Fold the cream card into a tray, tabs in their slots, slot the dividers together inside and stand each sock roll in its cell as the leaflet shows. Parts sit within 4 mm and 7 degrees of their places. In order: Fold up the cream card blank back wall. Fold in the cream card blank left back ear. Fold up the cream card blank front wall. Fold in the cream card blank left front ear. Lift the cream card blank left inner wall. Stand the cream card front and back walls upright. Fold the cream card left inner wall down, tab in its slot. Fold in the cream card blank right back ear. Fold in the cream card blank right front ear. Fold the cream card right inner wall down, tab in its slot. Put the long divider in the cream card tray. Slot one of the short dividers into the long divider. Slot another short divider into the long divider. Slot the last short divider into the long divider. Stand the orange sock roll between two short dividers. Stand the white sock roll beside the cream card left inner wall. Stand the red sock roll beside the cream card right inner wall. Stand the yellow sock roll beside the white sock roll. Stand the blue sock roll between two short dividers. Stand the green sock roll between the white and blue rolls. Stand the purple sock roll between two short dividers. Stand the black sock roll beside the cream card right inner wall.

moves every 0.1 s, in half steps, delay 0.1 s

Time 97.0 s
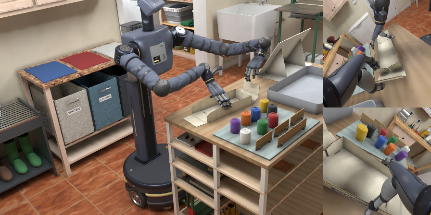C527 R569732704506600506554502416096t515467609i521627610m504626612r487625610l471619591e488687673 L621709734493600496566508575045t515486624i523425625m506426625r490461564l479461558e593687806

L531512519486474519500
Ri500498501 L529516516484474519500t500499500r500499501
L527516518484474519500t500499500r500499501
L521524516484474519500
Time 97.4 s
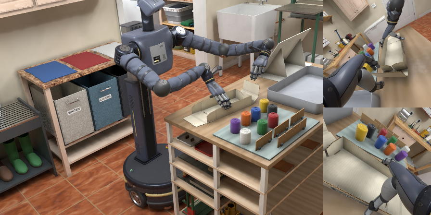C527 R569732704506600506554502416096t515467609i521627610m504626612r487625610l471619591e488687673 L627711738480596483548525584042t515482624i523425625m506425625r490460565l479461559e592689811

L511534511481474516500
L503544506477476512500
L498550504475478510500
L494548502479480510500
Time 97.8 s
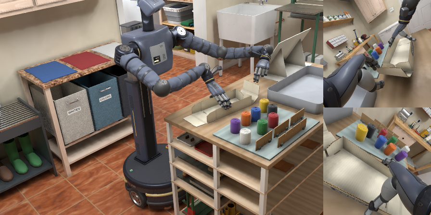C527 R569732704506600506554502416096t515467609i521627610m504626612r487625610l471619591e488687673 L630717740473590465528542586041t515481624i523425625m506425625r490460566l479461560e588697817

Rr501497502 L494542502483482509500
L496526502490490505500
L498512500496496502500
Rr501496502
